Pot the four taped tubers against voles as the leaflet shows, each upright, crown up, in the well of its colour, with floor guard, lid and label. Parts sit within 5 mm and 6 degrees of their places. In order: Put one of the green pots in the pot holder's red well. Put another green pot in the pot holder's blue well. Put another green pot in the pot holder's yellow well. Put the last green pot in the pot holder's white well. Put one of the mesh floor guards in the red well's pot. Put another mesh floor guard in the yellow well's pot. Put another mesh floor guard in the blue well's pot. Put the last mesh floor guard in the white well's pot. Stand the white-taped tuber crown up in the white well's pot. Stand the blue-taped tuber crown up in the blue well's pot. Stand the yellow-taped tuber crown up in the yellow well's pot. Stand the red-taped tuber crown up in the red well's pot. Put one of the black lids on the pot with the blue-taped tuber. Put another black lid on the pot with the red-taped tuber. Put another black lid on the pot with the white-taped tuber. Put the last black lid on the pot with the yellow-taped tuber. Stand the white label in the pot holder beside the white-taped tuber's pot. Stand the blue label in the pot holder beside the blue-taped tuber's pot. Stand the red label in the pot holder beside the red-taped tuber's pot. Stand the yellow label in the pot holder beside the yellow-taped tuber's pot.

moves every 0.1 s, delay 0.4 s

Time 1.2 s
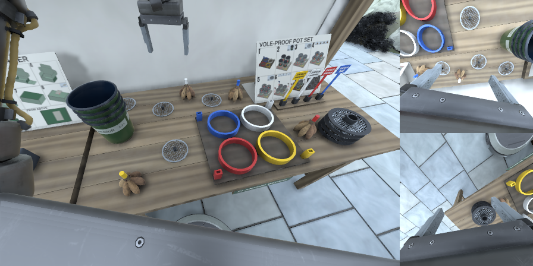C553 R668564299500600500401500515110e606479268 L472559377500600500401500515110e442495321

hold
R500498500 L500498500
R500494500e500494500 L500494500e500494500
R500488500e500488500 L500488500e499488500
R499483499e500482500 L499483500e498482501
R499478499e500479500 L499479499e500479500
R500473500e499477499 L499474500e503477499
R500473500e499477498 L500472500e505477498
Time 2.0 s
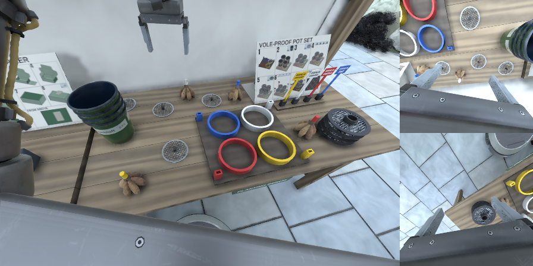C553 R668564299500600500401500515110e606480267 L472559377500600500401500515110e442495321

R500477500e500478499 L500476500e503478499
R500479500e500479500 L501479500e500479500
R500479500e500479500 L500479500e500479500
R500479500e500479500 L500480500e499479500
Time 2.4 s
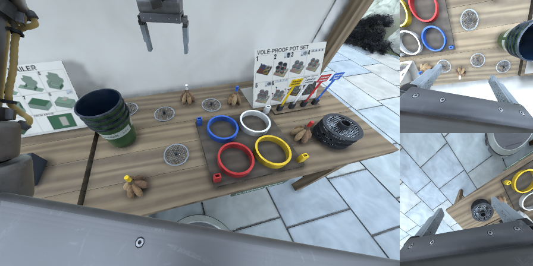C553 R668562299500600500401500515110e606480267 L471558377500600500401500514110e443496321

R500479500e500479500 L500479500e499479500
R500479499e500479500 L500478500e500479500
R500478500e500478500 L500478500e500478500
R500478500e500478500 L500479500e499478500
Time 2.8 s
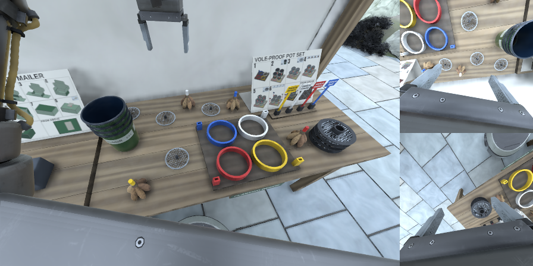C553 R668562299500600500401500515110e605479267 L471558377500600500401500514110e444495321

R499478500e500478501 L500479500e499478500
R499478500e500478500 L499478499e500478500
R500478500e500478500 L499478499e500479500
R500478499e500479500 L500478500e500479500
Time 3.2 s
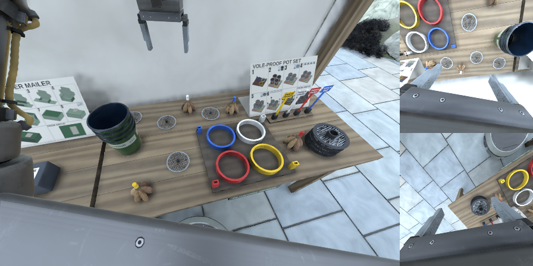C553 R668562299500600500401500515110e605480267 L472558377500600500401500515110e444495321

R500480499e500479500 L500479500e500479500
R500480500e500479500 L500480500e499479500
R500483500e501480502 L500483500e497480502
R500487500e501483503 L500488500e495484503
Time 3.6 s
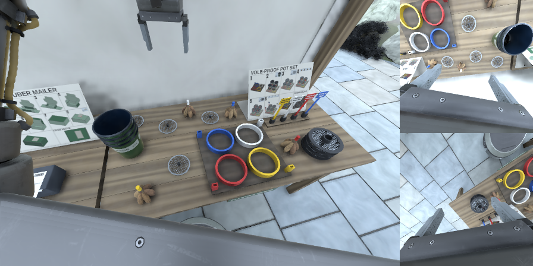C553 R668562299500600500401500515110e605479267 L472558377500600500401500515110e443495321

R499493500 L499494500
L499498500
hold
hold
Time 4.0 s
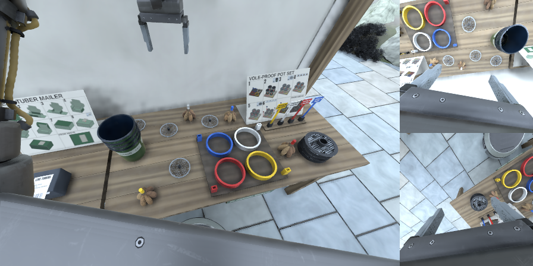C553 R668563299500600500401500515110e606480267 L472559377500600500401500515110e443496321

hold
R499501500500499500500 L498500499500501500460
R491508503500491500500 L488507494500507501460e479494497
R482516507500482500500 L477514488500513501460e461488492
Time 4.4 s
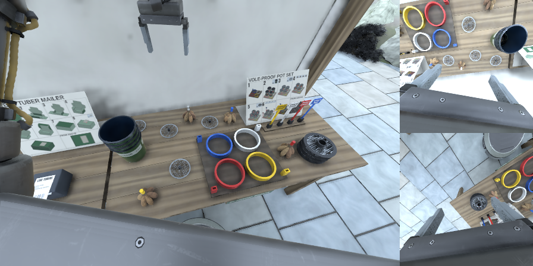C553 R668564299500600500401500515110e606479267 L472559377500600500401500515110e442495321

R473521510500475500500 L465521482500519501460e448490490
R468525511500471500500 L457525477501523501460e443494489
R467527511500470500500 L456527476501524501460e443502491
R469528512500469500500 L458527476500525501467e446507492
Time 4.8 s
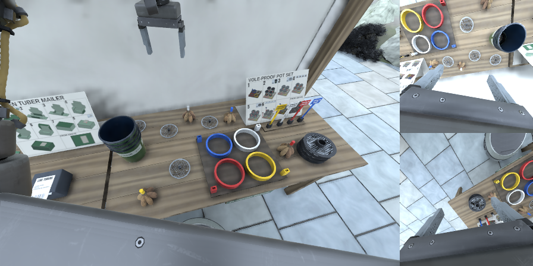C553 R666567300500600500400500506110e604479269 L468562375499600500402499521095e438494321

R470528512500469500500 L459526477500525501500
R470529512501469500500 L459526477501525502500
R470528511501469500500 L459527477501524502500e453515488
R469527510500469500500 L458528477501524501500e451522488
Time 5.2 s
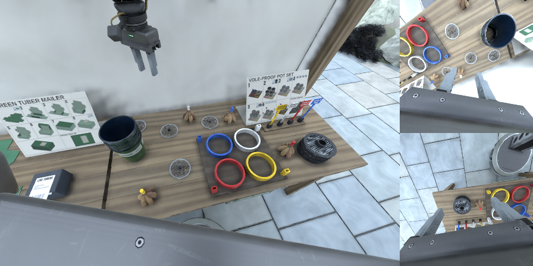C553 R654578305500600500407500464110e597481279 L452572366498600502415497552037e416492317

R468527511500469500500 L458529477501524501500
R468528512500469500500 L459531478501524501500
R470528512500470500500 L463533479501522501500e457528485
R470529511500470501500e475524526 L465535480501521501500e459533485
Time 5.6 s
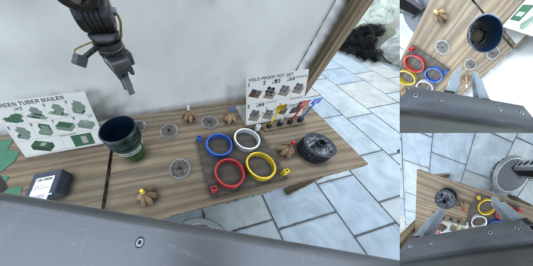C553 R640590310500600500433500426110e588485289 L434584356497600505439494579026e395496313

R469529511500469501500e474525525 L467538481501520501500e461540486
R470528511500469500500 L470542483501518500500
R473523510500474500500 L475546486501514500500e473542490
R479518507500480500500 L482546490501510500500e480540494
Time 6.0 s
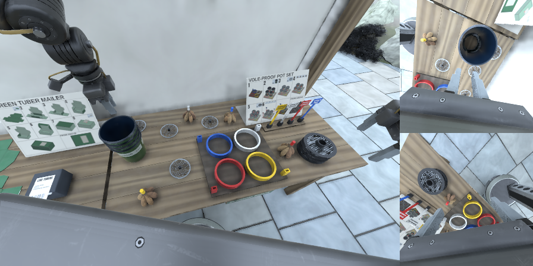C553 R627602315500600500472500404110e579493299 L417598347498600508470492595026e375508306

R489511504501488500500 L490538494501506501500e487532498
L496527497e493526501
L500513499e498514502
L501504499500500500500e500504501
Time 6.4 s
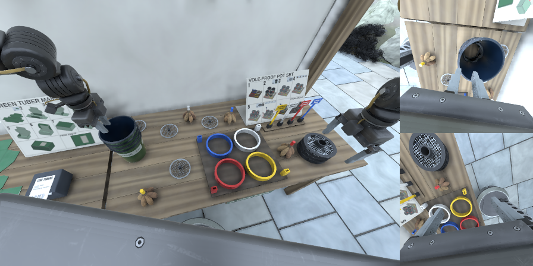C553 R616613319500600499514499401110e569502308 L406617341500600509493491599026e361525301

hold
hold
L501507497
L502515494
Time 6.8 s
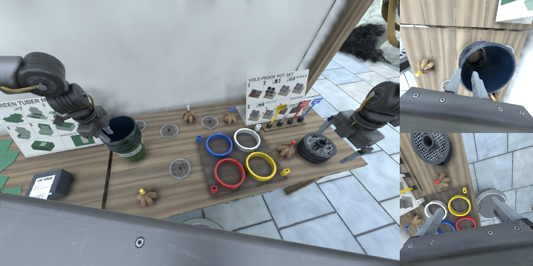C553 R613615320500600500521500402110e566504310 L403626340500599510497490599026e357536301

L502519494
L502519496e498516502
L501517498
L500512499
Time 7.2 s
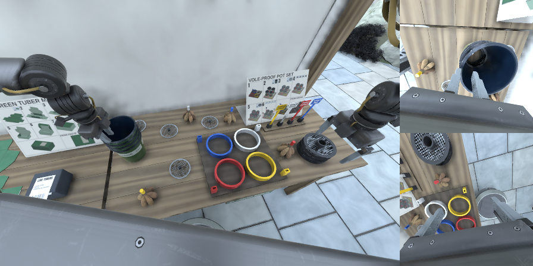C553 R614615320500600500520500402110e567504310 L404628339500600510497490599026e357536301

L500506500
hold
hold
L500499499500500500474
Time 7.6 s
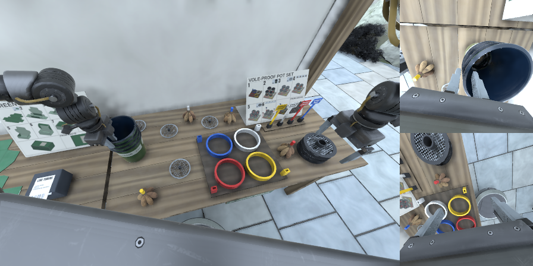C553 R614615320500600500520500402110e567504309 L404636337500600510497490599026e357542302

hold
L500500500
hold
hold
hold
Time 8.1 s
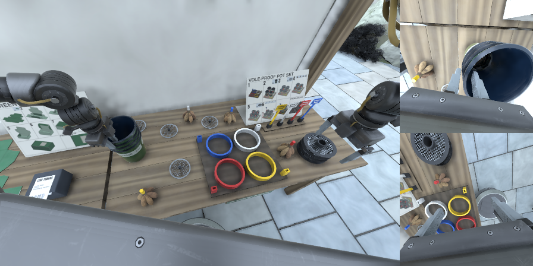C553 R613615320500600500520500402110e566504310 L404637337500600510497490599026e357543302

L500500500501501500500
L498499499501503500500
L496499499500506500500
L495497499500508500500
L495495500500509500500
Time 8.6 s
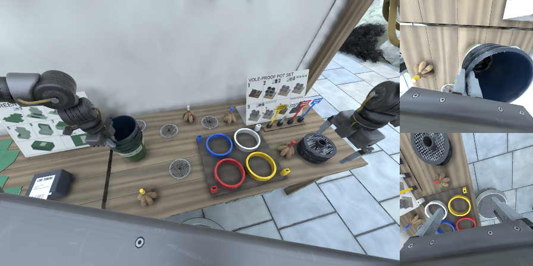C553 R614615320500600500520500402110e566504309 L404637337500600510497490599009e357543302

L494490501501509500500
L494485500501509500500
L496480499501506500500
L498479500500503500500
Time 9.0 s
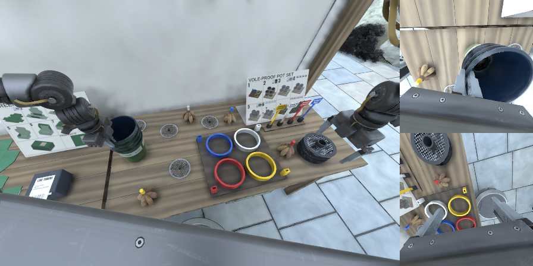C553 R614615320500600500520500402110e567504309 L403637337501600510505490599009e356543300

L499487500
L500496500
hold
hold
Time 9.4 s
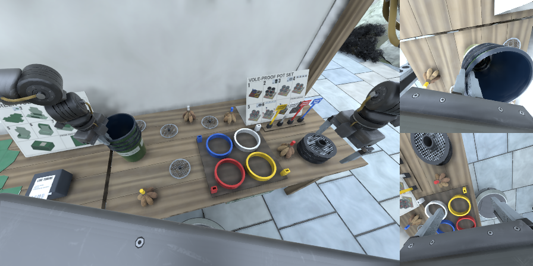C553 R614615320500600500520500402110e567504309 L401631337502599510517490598009e353542296

L500488500
L500474500
L501460500e500482494
L501452500e502473493
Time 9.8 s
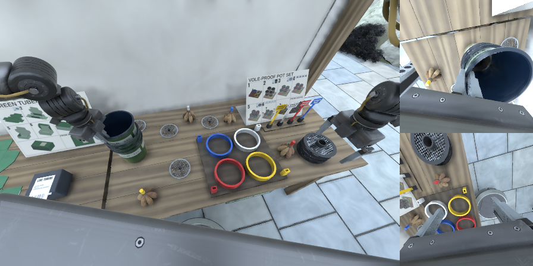C553 R613615320500600500520500402110e566504309 L400628337502599510518490598009e353541296

L501447499e503470492
L503448499500501500500e506466492
L513458497500502500500
L526470494500504501500
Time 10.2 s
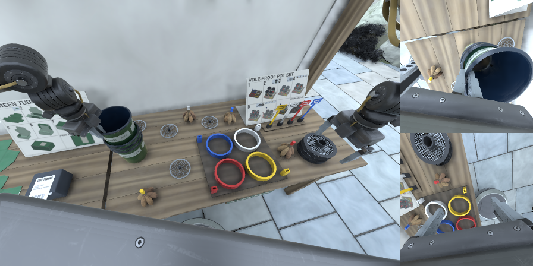C553 R614615320500600500520500402110e567504309 L401618337502599510518490598009e353537294

L540484491500506500500
L550495490500507500500
L553504489499507500500
L553509489499507499500
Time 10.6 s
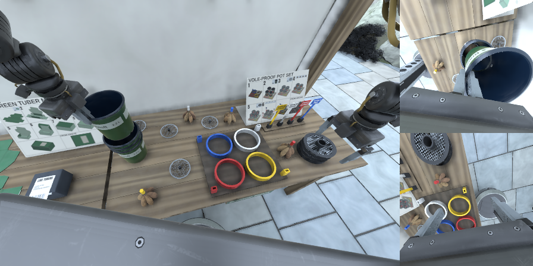C553 R614615320500600500520500402110e567505310 L403598337503599511519489598009e355524291

L553512488500507499500e539485532
L553513488500507499500e544486533
L553514488500507499500e549490534
L553516489500507499500e552495533
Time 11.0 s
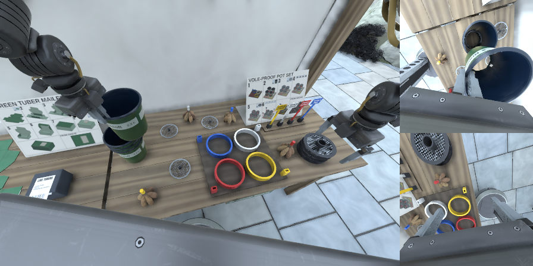C553 R614615320500600500520500402110e566505310 L422594332502599510528490595009e366515301

L552517489500507499500e555498531
L552517488500507499500
L552516488500507499500
L551516488500507499500
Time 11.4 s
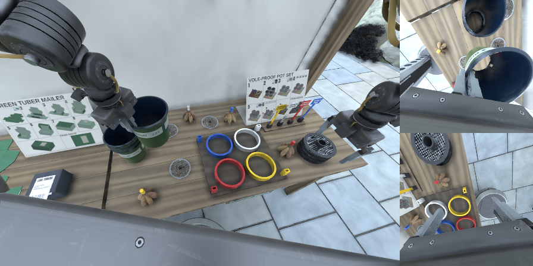C553 R614615320500600500520500402110e567504310 L444599328503599510538490592009e385509315

L551517489500507500500
L551517489500507500500e560510513
L551518489500507499500e558511508
L551519489500507499500e557514505
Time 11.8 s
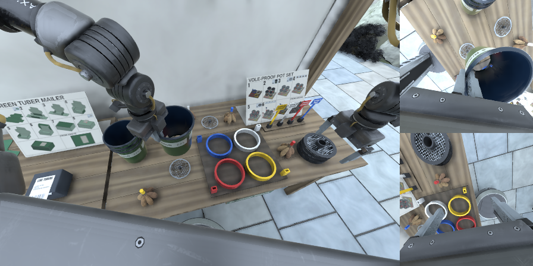C553 R613615320500600500520500402110e566504309 L466606323504599509547490588008e410509327

L549521489500507499500e555518502
L548522489501507499500
L547525489501506499500
L545527490500506499500
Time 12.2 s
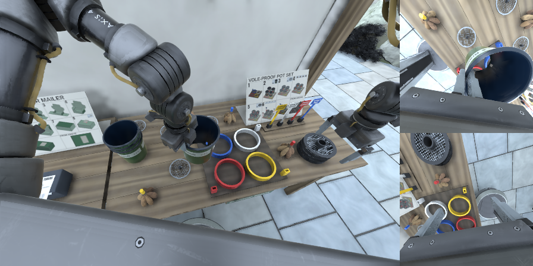C553 R613615320500600500520500402110e566504309 L487614318505600508556490582008e436513333

L540532491500506500500
L532536493500505500500
L519533496e524528496
L508525499501501499500e511518499
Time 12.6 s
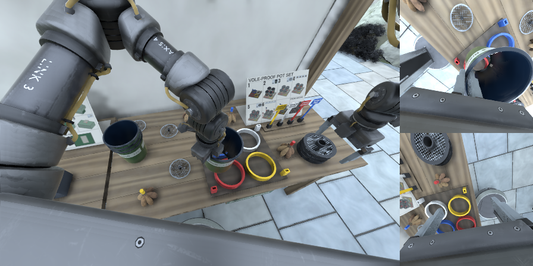C553 R613615320500600500520500402110e566505310 L508624313506599508564490577008e459522333

L501513501
L499504500
L499500500
hold
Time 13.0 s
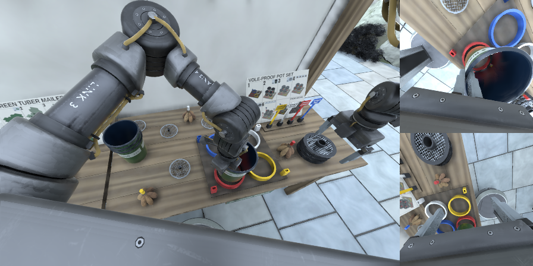C553 R613615320500600500520500402110e566504310 L522638310506600507569491572008e474535331

L500501500
L499508501
L497515501499500500500
L497520501
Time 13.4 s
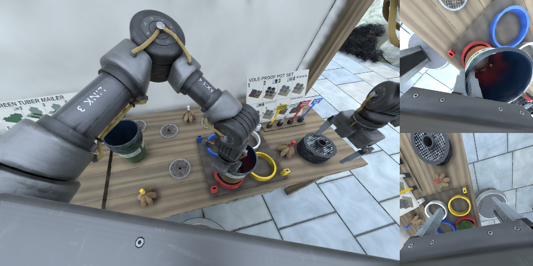C553 R614615320500600500520500402110e567504310 L523641310507599508569489572008e475537331

L498521501e498524504
L499517500500500499500e496523504
L499512500e496519503
L500506499
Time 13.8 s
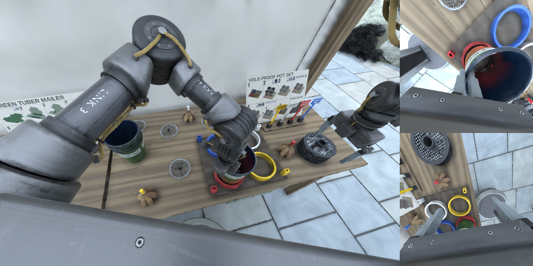C553 R613615320500600500520500402110e566504310 L522644310507599508569490572008e475540332

L500502499
hold
hold
L500500500500500500500
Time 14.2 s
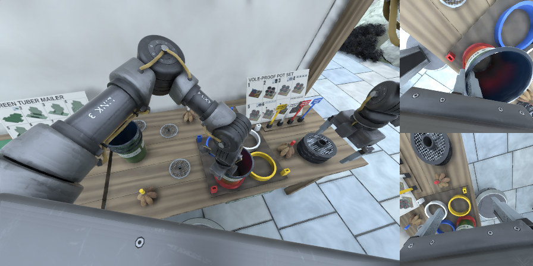C553 R613615320500600500520500402110e566504309 L521652311507599507569490572008e473549333

hold
hold
hold
L500500500500500500515
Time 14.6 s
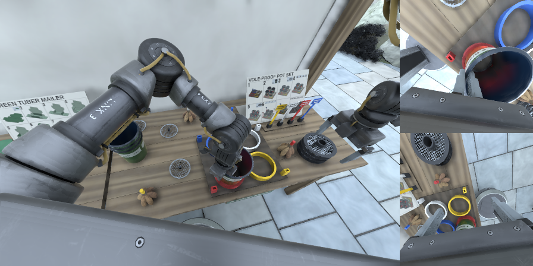C553 R614614320500600500520500402110e566504310 L522652311508599507569490572008e474550334

hold
hold
hold
L500499500
L500490500
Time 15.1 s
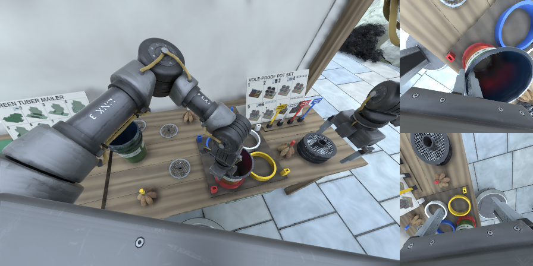C553 R613614320500600500520500402110e566504309 L522652310508599507569490572017e474549334

L499479500
L492467501500500500505
L484460504
L470463508500501500500
L457470511500501500497e457470508
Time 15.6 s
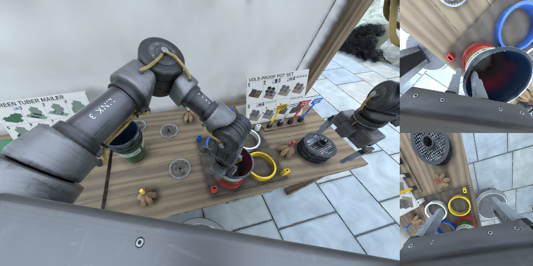C553 R613614320500600500520500402110e566504309 L522650310508599507569490572023e473548333

L449478512499501501500
L447483513499501501500
L446487513
L446490513500501500500
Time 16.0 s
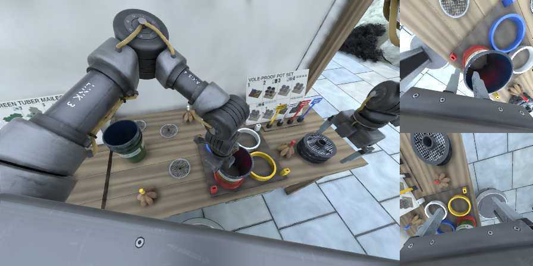C553 R613615320500600500520500402110e566504310 L515635312508599507569489572028e464536336

L446492513e438492498
L445493514500501501500e438492493
L445494514
L446494513500501501500
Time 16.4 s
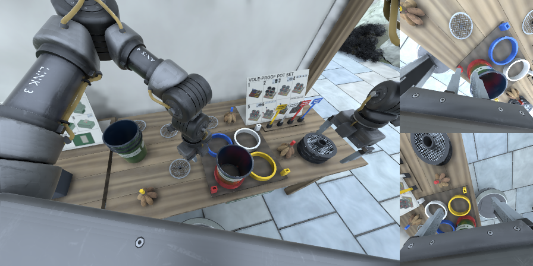C553 R614614320500600500520500402110e566504309 L496628317508599507570490571025e441528338

L446494513500501500500
L445495513500501500500
L445495513500501501500e439504470
L446495513500501501500e444502466
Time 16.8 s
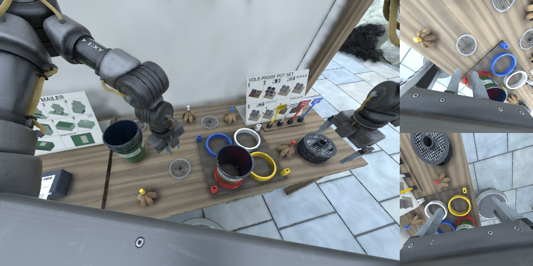C553 R613615320500600500520500402110e566504309 L470624324507599507571490570025e414526336

L445495514e448506463
L445496514500501500500e452510461
L445498513e459512462
L445500514500501501500
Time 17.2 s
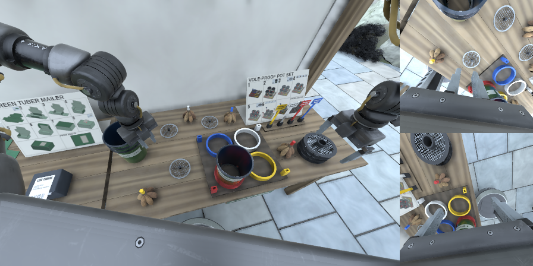C553 R614614320500600500520500402110e567504309 L446622329508599507572490568025e386528325

L446503514
L447506513500501501500
L450513512
L455521512501501501500
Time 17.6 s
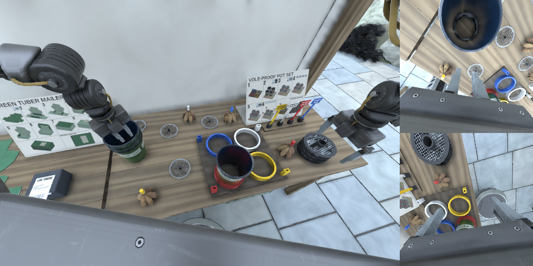C553 R614615320500600500520500402110e566504309 L423620335508599506573490567025e365531308

L469525508
L485525505
L496517502
hold
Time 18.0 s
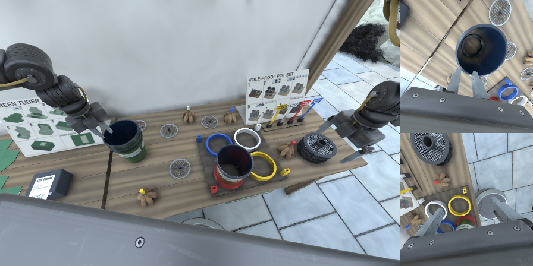C553 R614615320500600500520500402110e566504309 L400623341508600506574490566025e353539296

hold
hold
L500507499
L500515499
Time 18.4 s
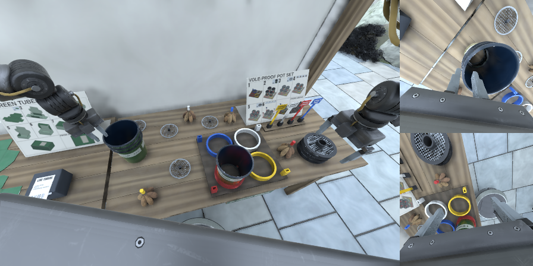C553 R614614320500600500520500402110e567504309 L392633343507600506575490566025e352544293

L500519499
L500518499500500499500e500512501
L501515499e499511500
L500511499e498508499
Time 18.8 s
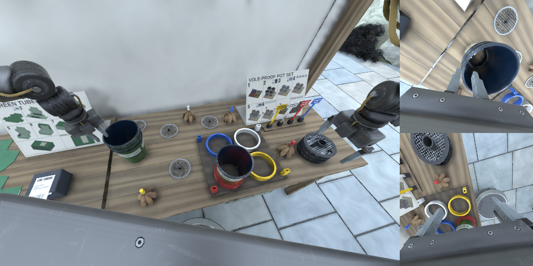C553 R614614320500600500520500402110e566504310 L392634343507600507575490566025e351544294

hold
hold
hold
L500500500500500500474
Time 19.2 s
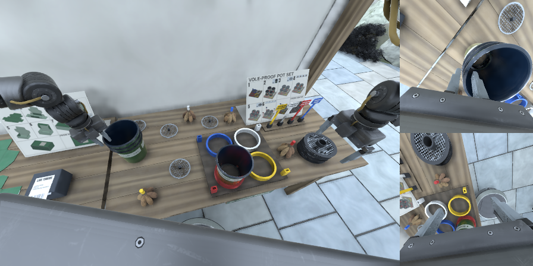C553 R613614320500600500520500402110e566504309 L392641342508600506575490566025e351548294

hold
hold
hold
hold
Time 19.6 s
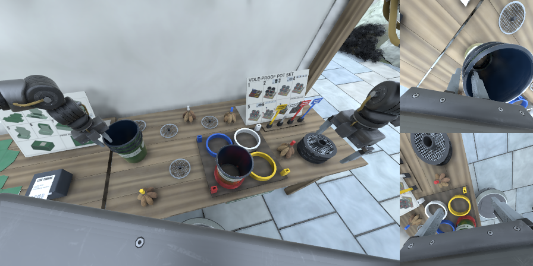C553 R613615320500600500520500402110e566504309 L392643342508599506575490566025e351549294

hold
L500499500500502500500
L498499502500505500500
L497498503501507500500
L497496504501508500500
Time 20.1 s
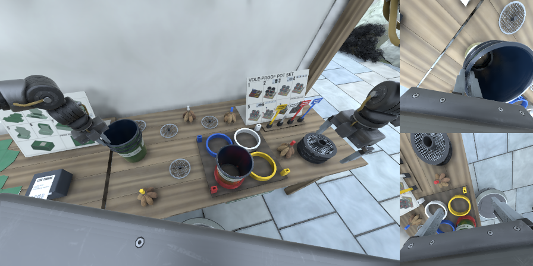C553 R614615320500600500520500402110e566504309 L392643342508599506575490566008e351549294

L496493504500509500500
L496488505500510500500
L497484504501508500500
L498480503501505500500
